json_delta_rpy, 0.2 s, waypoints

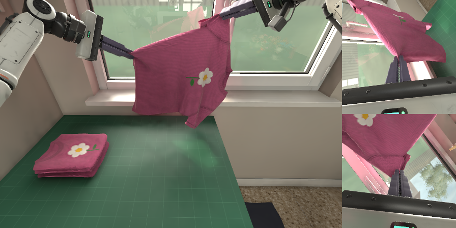R 770 -179 1292, 82 51 -27, -18 68 71, 3. L 758 149 1166, 54 -68 -50, -53 19 -83, 4. Base. Head 0 35. Camera 158 0 1322, 82 0 -58, 0 -100 0

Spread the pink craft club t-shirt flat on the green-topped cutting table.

{"right": {"position": {"x": 4.9, "y": -0.8, "z": 1.0}, "rotation": {"roll": 0.0, "pitch": 0.0, "yaw": -0.4}, "grip": 0.00}, "left": {"position": {"x": 1.9, "y": -1.1, "z": 1.0}, "rotation": {"roll": -0.2, "pitch": -0.1, "yaw": 0.1}, "grip": 0.00}, "base": {"forward": -0.1, "left": 0.0, "turn_left": 0.0}, "head": {"pan": 0.0, "tilt": -0.1}}
